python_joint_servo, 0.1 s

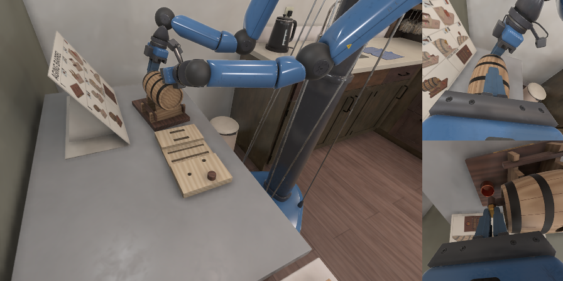R joints 31 10 98 10 -91 -29, 500 -420 138, 33 -1 -94, 0 100 -1, 10. L joints -35 29 56 67 -55 99, 502 -287 198, 1 -93 -36, -100 0 -2, 0. Torso joints 831. Base. Camera 836 402 515, -51 -59 -63, -80 59 9
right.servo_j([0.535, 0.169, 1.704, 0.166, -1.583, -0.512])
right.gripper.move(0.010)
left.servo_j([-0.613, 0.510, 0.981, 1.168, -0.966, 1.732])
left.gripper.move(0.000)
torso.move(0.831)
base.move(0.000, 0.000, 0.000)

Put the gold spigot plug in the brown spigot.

right.servo_j([0.535, 0.192, 1.617, 0.158, -1.561, -0.516])
right.gripper.move(0.000)
left.servo_j([-0.627, 0.555, 0.852, 1.138, -0.945, 1.713])
torso.move(0.828)
